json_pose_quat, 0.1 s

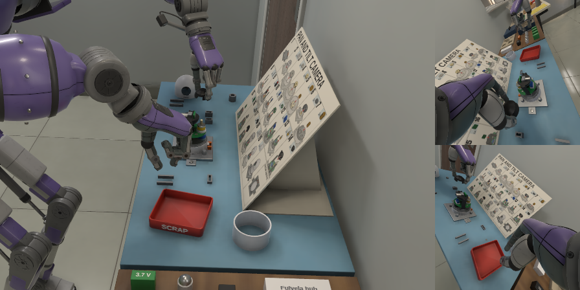R 540 -241 152, 0 0 -100, 82 57 0, 5, tips 15 32 124, 16 61 125, 7 44 74, -10 40 66. L 534 124 117, 0 0 -100, -64 77 0, 22, tips 15 -22 124, 15 -73 125, 6 -44 66, -10 -41 58. Base. Camera 721 -887 633, -11 83 -55, 98 17 6
{"right": {"position": [0.540, -0.241, 0.152], "rotation": [0.003, -0.465, -0.885, 0.000], "gripper": 0.005, "thumb": [0.015, 0.032, 0.124], "index": [0.016, 0.061, 0.125], "middle": [0.007, 0.044, 0.074], "ring": [-0.010, 0.040, 0.066]}, "left": {"position": [0.534, 0.124, 0.117], "rotation": [0.001, -0.341, 0.940, 0.002], "gripper": 0.022, "thumb": [0.015, -0.022, 0.124], "index": [0.015, -0.073, 0.125], "middle": [0.006, -0.044, 0.066], "ring": [-0.010, -0.041, 0.058]}, "base": [0.000, 0.000, 0.000]}

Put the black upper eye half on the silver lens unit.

{"right": {"middle": [0.007, 0.043, 0.073]}, "left": {"position": [0.533, 0.111, 0.123], "rotation": [0.000, -0.257, 0.966, 0.002], "gripper": 0.007, "thumb": [0.016, -0.029, 0.123], "index": [0.016, -0.065, 0.124], "middle": [0.006, -0.045, 0.066], "ring": [-0.010, -0.041, 0.059]}}
